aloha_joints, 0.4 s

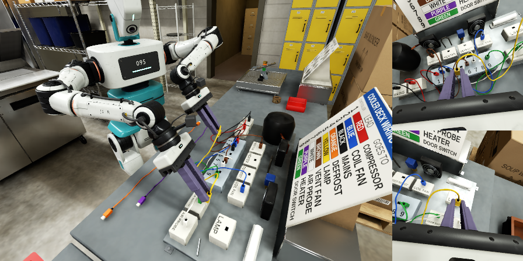R joints 94 30 -97 61 84 -53 6, 743 -207 170, 57 15 -81, 42 -90 13, 15. L joints 110 10 -111 93 73 -79 92, 569 49 177, 55 19 -81, 14 -98 -14, 15. Torso joints 388. Base. Camera 971 -449 599, -60 58 -55, 71 71 -3
[1.919, 0.171, -1.938, 1.630, 1.277, -1.384, 1.605, 0.11, 1.639, 0.529, -1.687, 1.062, 1.467, -0.923, 0.113, 0.12, 0.388, 0.000, 0.000, 0.000]

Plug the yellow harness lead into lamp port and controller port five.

[1.801, 0.139, -2.030, 1.582, 1.019, -1.313, 1.894, 0.00, 1.495, 0.422, -1.643, 0.849, 1.426, -0.681, 0.217, 0.00, 0.389, 0.000, 0.000, 0.000]
